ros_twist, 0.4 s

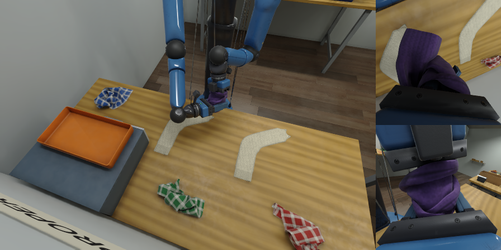R 421 139 188, -67 74 -9, 66 64 39, 61. L 432 128 189, 35 19 -92, 44 83 34, 11. Base. Camera 1004 201 885, -50 -21 -84, -33 94 -4

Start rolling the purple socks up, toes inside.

right_twist: {linear: {x: 0.000, y: 0.001, z: -0.004}, angular: {x: -0.01, y: 0.01, z: 0.01}}
right_gripper: {position: 0.059}
left_twist: {linear: {x: 0.000, y: -0.001, z: -0.004}, angular: {x: 0.00, y: 0.00, z: 0.00}}
left_gripper: {position: 0.013}
cmd_vel: {linear: {x: 0.000, y: 0.000}, angular: {z: 0.000}}
